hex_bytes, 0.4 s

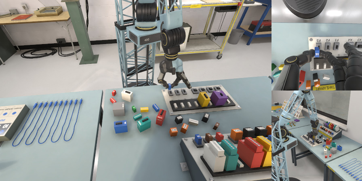R 178 508 590, 9 100 1, 99 -9 5, 7, tips 0 -16 175, 30 95 176, 0 14 177, -30 103 173. Camera 585, -2 68 73, 100 3 0

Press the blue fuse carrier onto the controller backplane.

7E887D8677F880E79BFFF8008008008008008008008008008007C0820
